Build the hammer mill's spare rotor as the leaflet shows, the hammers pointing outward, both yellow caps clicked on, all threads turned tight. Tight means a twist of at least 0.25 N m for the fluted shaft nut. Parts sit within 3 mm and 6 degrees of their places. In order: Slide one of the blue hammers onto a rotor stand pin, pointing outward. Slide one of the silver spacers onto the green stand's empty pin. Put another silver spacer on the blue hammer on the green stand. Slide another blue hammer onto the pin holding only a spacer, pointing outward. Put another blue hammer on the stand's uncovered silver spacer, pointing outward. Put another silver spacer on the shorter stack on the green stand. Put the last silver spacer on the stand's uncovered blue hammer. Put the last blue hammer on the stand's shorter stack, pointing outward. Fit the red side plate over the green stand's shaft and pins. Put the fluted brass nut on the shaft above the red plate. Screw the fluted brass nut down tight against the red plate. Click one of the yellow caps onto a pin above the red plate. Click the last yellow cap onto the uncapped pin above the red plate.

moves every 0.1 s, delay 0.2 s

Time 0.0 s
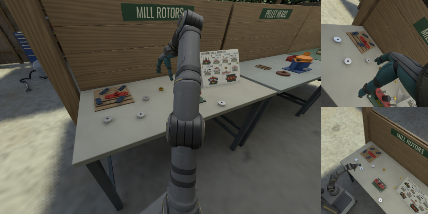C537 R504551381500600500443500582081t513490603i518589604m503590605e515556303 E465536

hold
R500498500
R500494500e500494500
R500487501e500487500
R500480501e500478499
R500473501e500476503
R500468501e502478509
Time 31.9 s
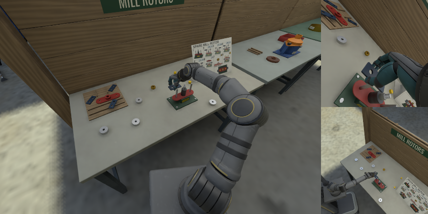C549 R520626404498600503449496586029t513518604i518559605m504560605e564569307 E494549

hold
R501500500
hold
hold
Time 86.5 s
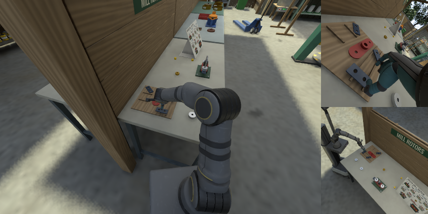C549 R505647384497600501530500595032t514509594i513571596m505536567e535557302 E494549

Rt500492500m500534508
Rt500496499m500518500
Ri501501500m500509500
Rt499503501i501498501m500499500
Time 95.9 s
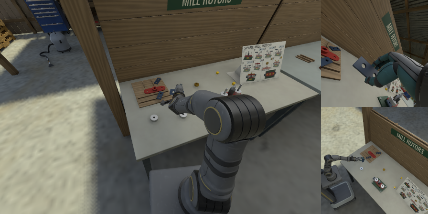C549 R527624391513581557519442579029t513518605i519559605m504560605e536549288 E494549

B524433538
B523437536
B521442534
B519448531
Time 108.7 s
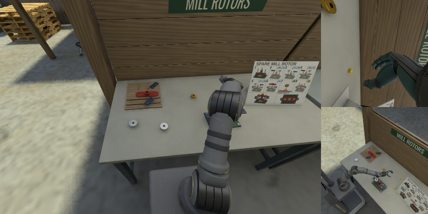C549 R609625415565564541463479591045t512511605i518568606m504568605e549568313 E494549

R459514493469511501500e492504505
R421528496465500511500e490508508
R375543502464486521500e488512511
R341549507470474528500
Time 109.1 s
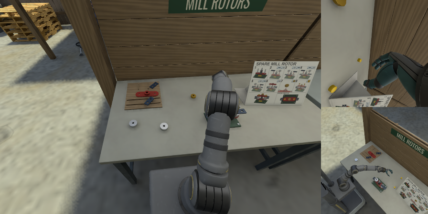C549 R602627413576564508482510598045t512511605i518568606m504568605e546569314 E494549

R327545507479469532500
R331536502487470532500
R345525495491474531500
R361514489494477529500e490519512
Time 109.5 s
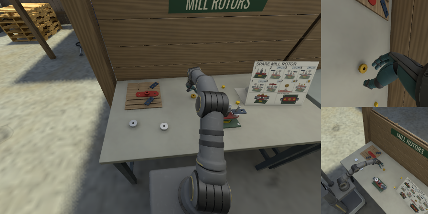C549 R550643414552585500450530581045t512511605i518568606m504568605e542573318 E494549

R379504485495481527500
R398498483496484524500
R417493483496488521500
R436492485497490517500
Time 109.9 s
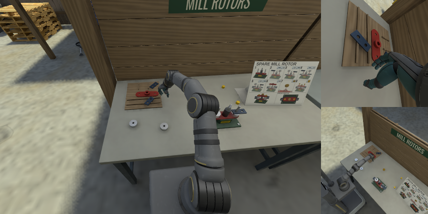C549 R502649410522598503423515562045t512511605i518568606m504568605e537579322 E494549

R455492488498493513500
R472495491499496509500
R485497495
hold
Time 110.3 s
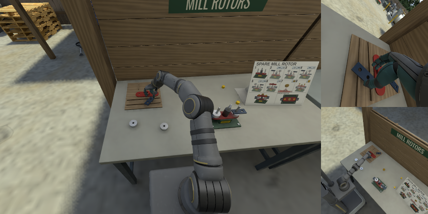C549 R480646405503600500415502552045t512511605i518568606m504568605e534583324 E494549

R499499500
hold
hold
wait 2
R502499500
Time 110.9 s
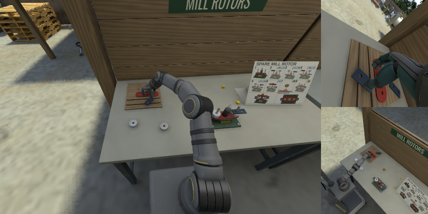C549 R477646404500600500414500551045t512511605i518568606m504568605e534583324 E494549

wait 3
R501500500500499500500
R501501499
R501504499
R501506499
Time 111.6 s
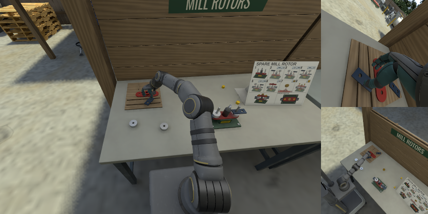C549 R478646404500600500414500551045t512511605i518568606m504568605e534583324 E494549

R501508500
R501507500
R501505500
R501503500
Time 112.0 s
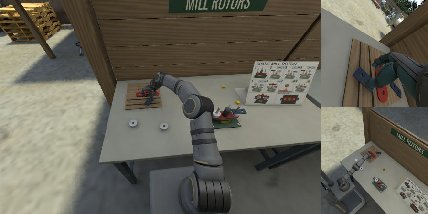C549 R478648404500600500414500551045t512511605i518568606m504568605e534584324 E494549

R501502500
hold
hold
hold
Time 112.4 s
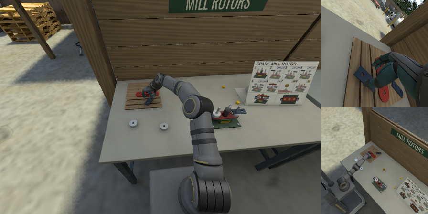C549 R478649404500600500414500551045t512511605i518568606m504568605e534584324 E494549

R500503500
R500507501
R499514501
R499518501
R499520501
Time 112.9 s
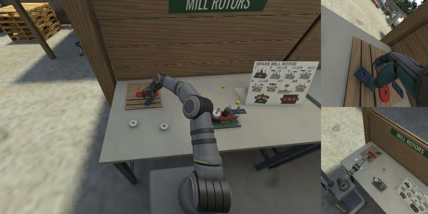C549 R478651404500600500414500551045t512511605i518568606m504568605e534585325 E494549

R500519500
R501514500
R501509500
R501504500
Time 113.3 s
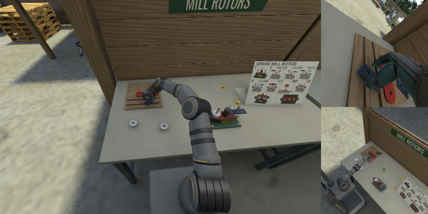C549 R477657405500600500414500551045t512511605i518568606m504568605e534588326 E494549

hold
hold
hold
Rt500503500i500497500m500497500
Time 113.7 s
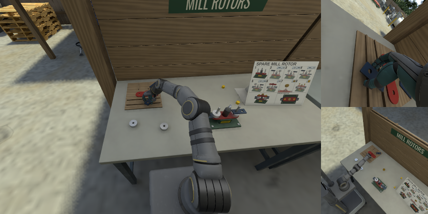C549 R477660405500600500414500551045t512511605i518568606m504568605e534589326 E494549

Rt500505500i500495500m500495500
R500500500t500505500i500494500m500495500
Rt500505500i500494500m500495500
Rt500505500i500493500m500495500
Rt500499500i500493500m500495500
Ri500499500m500497500
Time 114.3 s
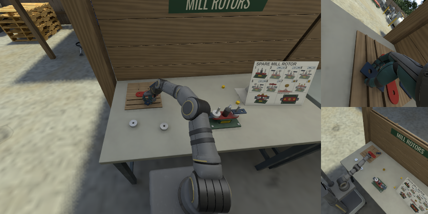C549 R477660405500600500414500551035t513515605i518562606m504563605e534589326 E494549

Rt501513497i499491497m500497498
Rt502528492i499485495m500494497
Rt503528492i499485495
Rt502525493
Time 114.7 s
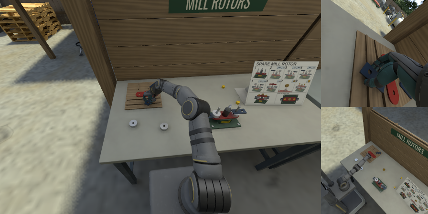C549 R477660405500600500414500551032t513514605i518559606m504559605e534589326 E494549

hold
Rt502523493
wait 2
R501496500
R501492500
R503486499500501500500
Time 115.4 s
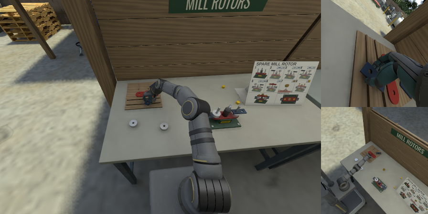C549 R477660405500600500414500551029t513517604i517559605m503559605e534589326 E494549

R508480498500502500500
R520477495500505500500
R533476493500507500500t502524493i500483495m500493498
R549478488500511500500t502527491i500481494m500492497
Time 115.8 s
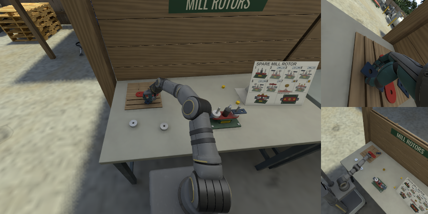C549 R478656404500600500414500551029t513517604i517559605m503560605e534587325 E494549

R561481485499513500500t503530490i500480493m500490497
R570482482499516500500t503532489i499479493
R572483480499516500500
R573483479499517500500
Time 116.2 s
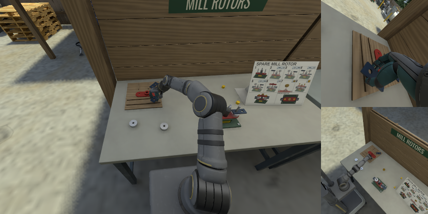C549 R492649401500600500421500561029t512517604i518559605m503560605e543575319 E494549

R571484478499516500500
R566485479499516500500
R558486481500514500500
R544489485500510499500e512487476
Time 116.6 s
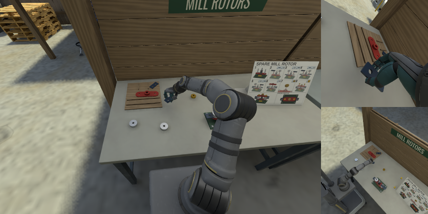C549 R517643394499600500434500575029t512518604i517559605m503560605e554564308 E494549

R530493490500507499500
R515496495
R506498498
hold
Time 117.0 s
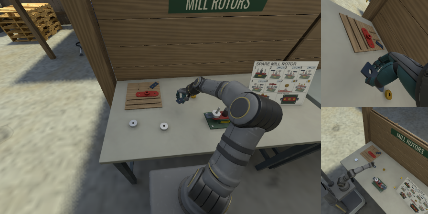C549 R533640389500600500445500583029t512518604i517559605m503560605e559559299 E494549

R500499500499500500500
hold
hold
hold
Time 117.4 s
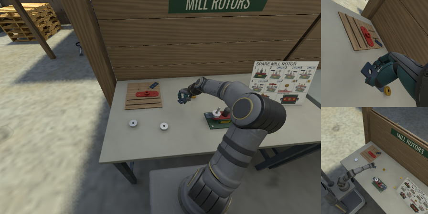C549 R535639388500600500446500584029t512518604i517559605m503560605e559558298 E494549

hold
hold
R500500500
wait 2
B496502500
B485507500
B470515499
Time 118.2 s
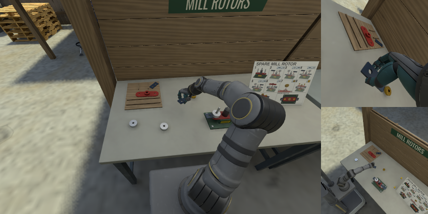C549 R535639388500600499446501584029t512518604i517559605m503560605e559559298 E494549

R499497497501500500500 B458521499
B452524499
B453523499
B461519499
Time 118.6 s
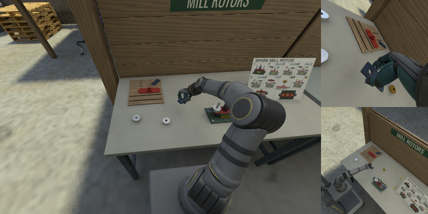C549 R535639388500600499446501584029t512518604i517559605m503560605e560558300 E494549

B476512500
hold
hold
hold
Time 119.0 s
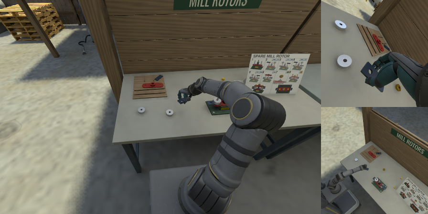C549 R535639389500600500446500584029t512518604i517559605m503560605e560558300 E494549

hold
hold
hold
hold
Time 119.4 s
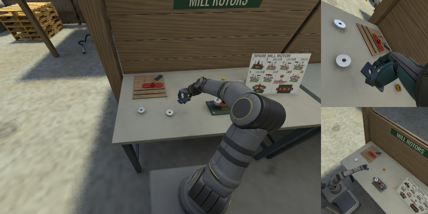C549 R535639388500600500446500584029t512518604i517559605m503560605e559559298 E494549

R507498501500502500500
R516495502500504500500
R533491505500508500500
R547488507500512500500
R562485509500516500500
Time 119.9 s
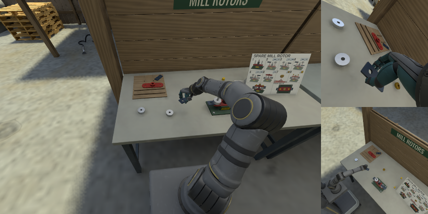C549 R538638389500600499448500586029t512518604i517559605m503560605e559558298 E494549

R570483509500518500500
R574481508500518500500
R574482507500518500500
R569484506500517500500
